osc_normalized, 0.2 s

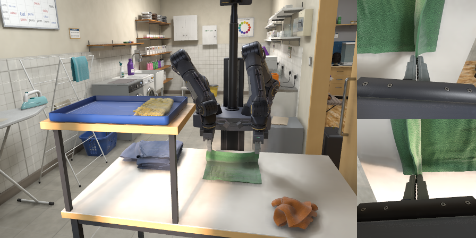R 460 -84 887, -20 0 -98, 98 1 -20, 3. L 466 147 891, -20 0 -98, -98 -1 20, 3. Base. Camera 1798 93 1415, -94 -23 -27, -23 97 -3

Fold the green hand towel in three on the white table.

[0.068, 0.001, -0.086, -0.005, 0.080, 0.001, 0.92, 0.074, 0.004, -0.085, 0.000, 0.080, 0.000, 0.92, 0.000, 0.000, 0.000]
